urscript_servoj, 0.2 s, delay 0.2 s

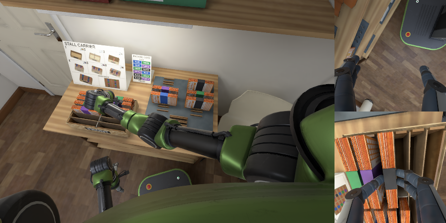R joints -44 42 43 -42 -72 -102, 596 178 119, 4 -2 -100, -91 42 -4, 22, tips 0 -20 145, 12 19 147, -12 19 147. L joints 6 -30 110 0 -110 0, 224 237 -14, 17 2 -98, -98 -10 -17, 126, tips 0 75 145, 12 -74 147, -12 -74 147. Torso joints 718. Base. Head -15 62. Camera 95 -15 904, 45 -12 -88, -26 -97 0
servoj([-0.7738, 0.7388, 0.7431, -0.7250, -1.2647, -1.7843]) # right
rq_move(211) # right
set_thumb([0.000, -0.020, 0.145]) # right
set_index([0.012, 0.019, 0.147]) # right
set_middle([-0.012, 0.019, 0.147]) # right
servoj([0.1026, -0.5275, 1.9196, -0.0026, -1.9151, -0.0017]) # left
rq_move(0) # left
set_thumb([0.000, 0.075, 0.145]) # left
set_index([0.012, -0.074, 0.147]) # left
set_middle([-0.012, -0.074, 0.147]) # left
set_torso([0.718])
set_base([0.000, 0.000, 0.0000])
set_head([-0.2631, 1.0852])

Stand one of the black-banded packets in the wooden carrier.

servoj([-0.7722, 0.7176, 0.8384, -0.7104, -1.3198, -1.8366]) # right
rq_move(199) # right
set_thumb([0.000, -0.022, 0.145]) # right
set_index([0.012, 0.022, 0.147]) # right
set_middle([-0.012, 0.022, 0.147]) # right
set_base([0.000, 0.000, -0.0001])
